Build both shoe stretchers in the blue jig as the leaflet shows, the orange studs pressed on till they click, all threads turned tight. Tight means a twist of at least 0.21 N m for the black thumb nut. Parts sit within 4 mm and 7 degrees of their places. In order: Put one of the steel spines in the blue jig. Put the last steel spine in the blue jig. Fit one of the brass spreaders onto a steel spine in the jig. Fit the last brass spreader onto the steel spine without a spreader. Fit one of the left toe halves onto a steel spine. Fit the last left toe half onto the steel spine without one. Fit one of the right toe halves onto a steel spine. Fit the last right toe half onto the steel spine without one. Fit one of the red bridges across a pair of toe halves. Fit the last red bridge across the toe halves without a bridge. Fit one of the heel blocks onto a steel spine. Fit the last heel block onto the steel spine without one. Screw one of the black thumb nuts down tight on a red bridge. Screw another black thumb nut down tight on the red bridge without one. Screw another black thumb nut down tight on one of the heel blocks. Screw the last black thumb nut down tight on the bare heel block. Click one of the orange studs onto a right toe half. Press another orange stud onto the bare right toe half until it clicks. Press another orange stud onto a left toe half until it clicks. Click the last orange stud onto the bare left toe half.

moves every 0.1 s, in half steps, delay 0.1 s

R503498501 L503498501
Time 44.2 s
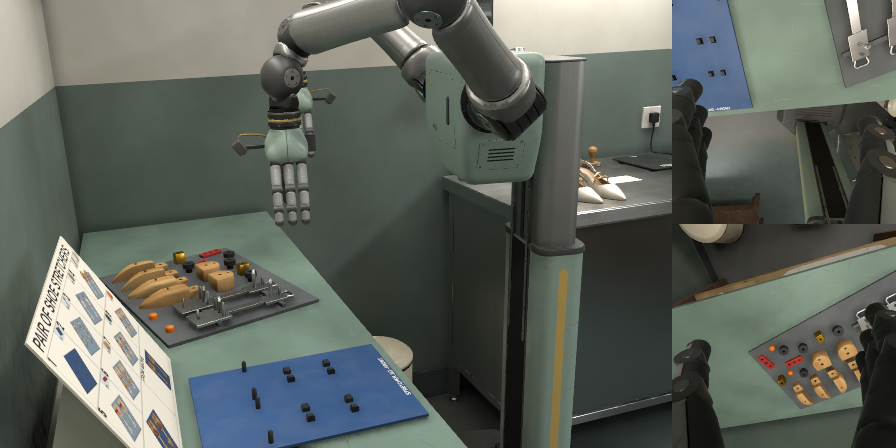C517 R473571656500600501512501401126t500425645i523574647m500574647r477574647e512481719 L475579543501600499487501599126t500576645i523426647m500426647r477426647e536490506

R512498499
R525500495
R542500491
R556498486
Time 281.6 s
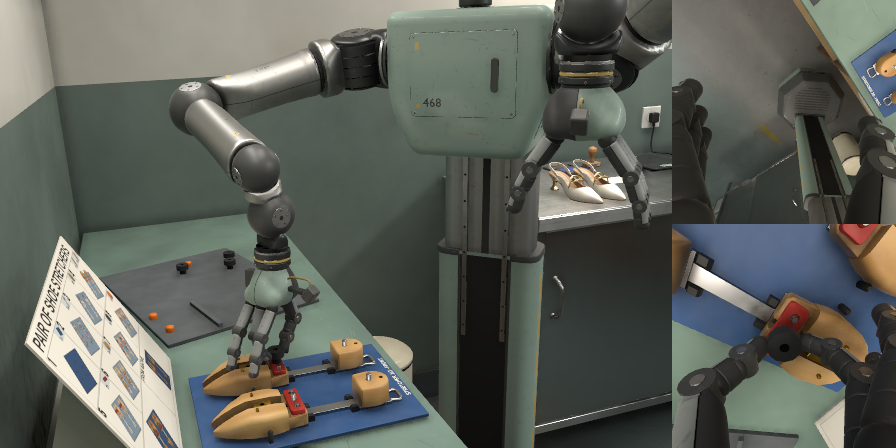C517 R469629501496600495447494415026t500478645i523578645m500521647r477583643e432531561 L572557446501600500411501545126t500576645i523426647m500426647r477426647e638467476

R499498503500386500500m500500499
R499498503500382500500t500497499m500502499
R501498502500382500500t500495499m500504499e499482496
R501498502500382500500t500496500
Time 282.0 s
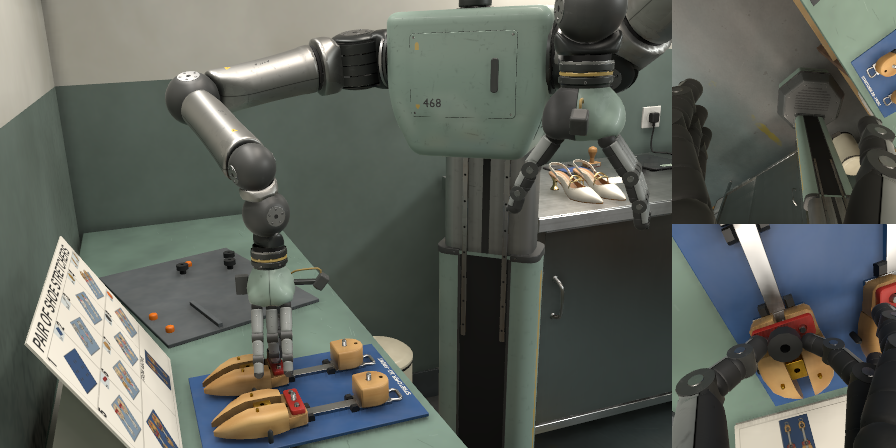C517 R469629501502600494528494404029t500476645i523578645m500523646r477583644e431528562 L572557446501600500411501545126t500576645i523426647m500426647r477426647e638467476

R500498500498384501500i500503499m500502500r500502498
R501498502498384501500i500513493r500510494
R501498502500382500500i500518489r500515490
R501498502500382500500t500499500i500517489r500516489
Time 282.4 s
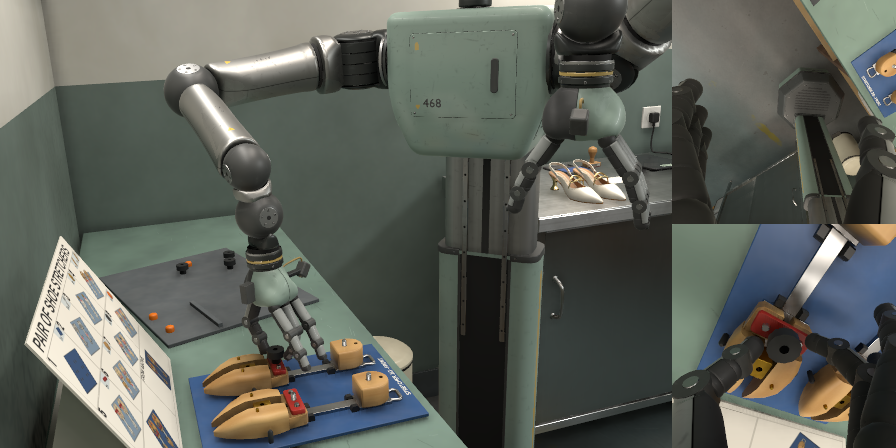C517 R469629501506600497591494460035t500473645i523585642m500526646r477588641e431525560 L572557446501600500411501545126t500576645i523426647m500426647r477426647e638467476

R501498502500382500500i500512491r500510492
R498498501499384503500i500508493m500501500r500507494e515476468
R501498502499384503500i500505496
R501498502500384500500i500504497r500504496
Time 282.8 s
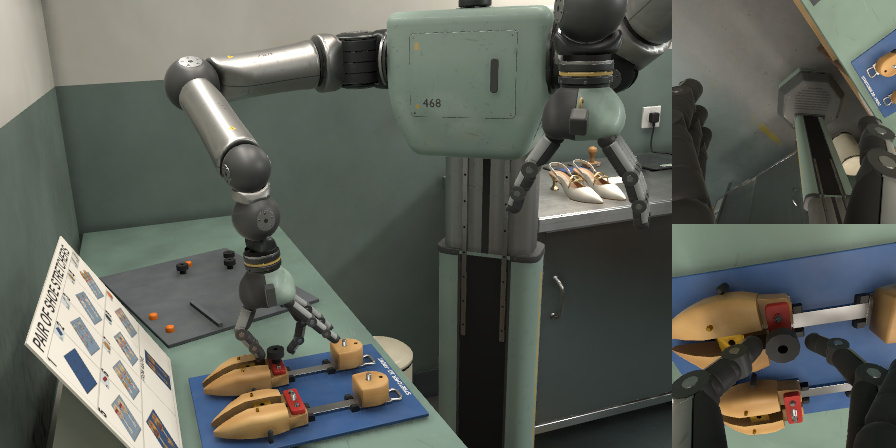C517 R468629501505600503589494545036t500472645i523599632m500526646r477599632e434520555 L572557446501600500411501545126t500576645i523426647m500426647r477426647e638467476

R501500502500382500500
R501498502498382501500e517472472
R501498502498382501500r500504496
R501498502500382500500r500504496
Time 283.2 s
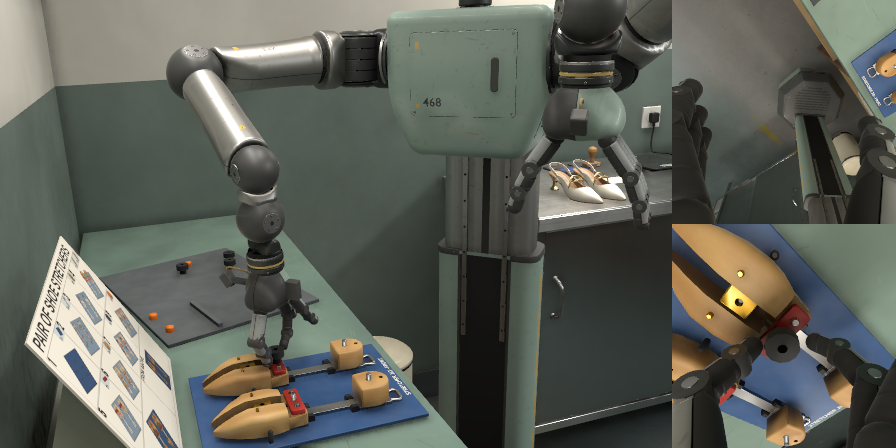C517 R469629501501600506521494597037t500472645i523603629m500527646r477599632e437514549 L572557446501600500411501545126t500576645i523426647m500426647r477426647e638467476

R501498502500384500500
R501498502500384500500e506498491
R501498502498382501500e500512500
R501500504498384501500e496512505
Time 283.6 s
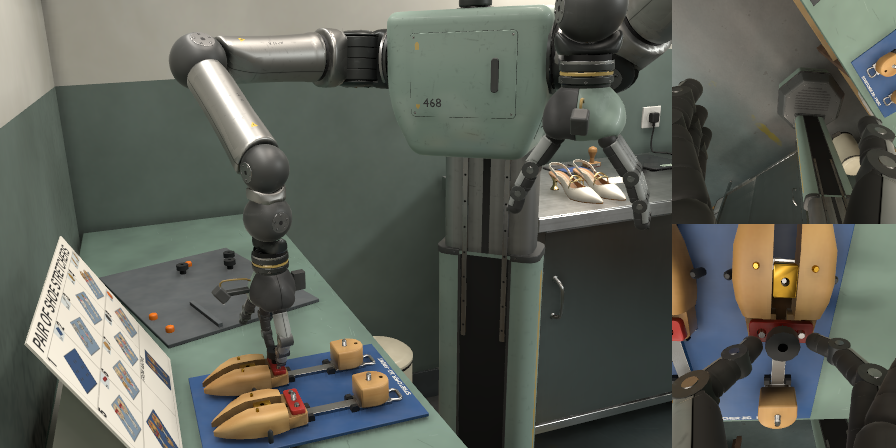C517 R469629501497600505438494578037t500472645i523603629m500527646r477599632e438513548 L572557446501600500411501545126t500576645i523426647m500426647r477426647e638467476

R499498503498384501500e498506504
R501498504500384500500t500501500m500499500r500503497e494506509
R501498502500382500500t500504500m500496500
R501498502498392501500
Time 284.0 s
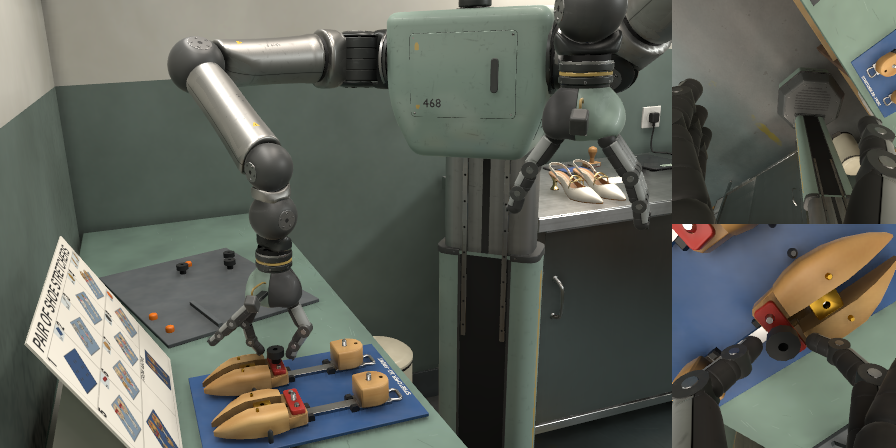C517 R468629501494600500400494503036t500472645i523603629m500526646r477599632e437513550 L572557446501600500411501545126t500576645i523426647m500426647r477426647e638468476

R501498502498432501500t500504500
R501500504501474502500t500504500m500496500
R501498502t500504500
Rt500504500m500496500
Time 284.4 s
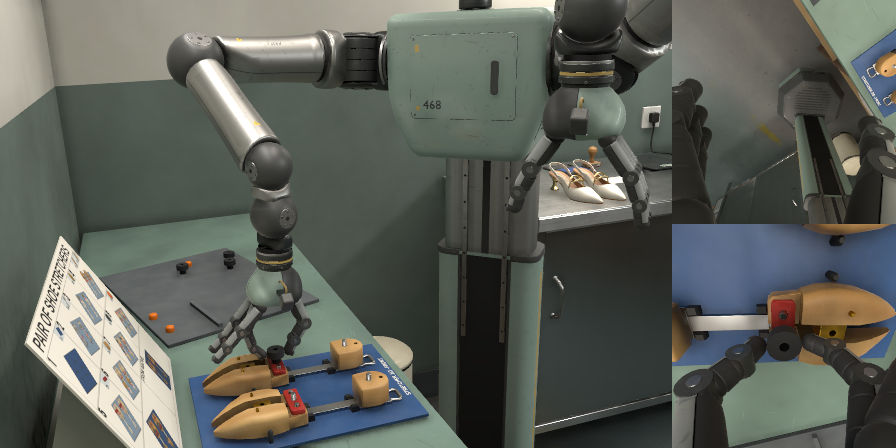C517 R468629501494600498408494461028t500476645i523603629m500522646r477598633e437512550 L572557446501600500411501545126t500576645i523426647m500426647r477426647e638468476

Rt500503499m500496499
Rt500511496i500497502m500484494r500502499
R501498502499508498500t500519492i500495505m500471487r500499501
R501498502499550498500t500530485i500493505m500458475r500496503
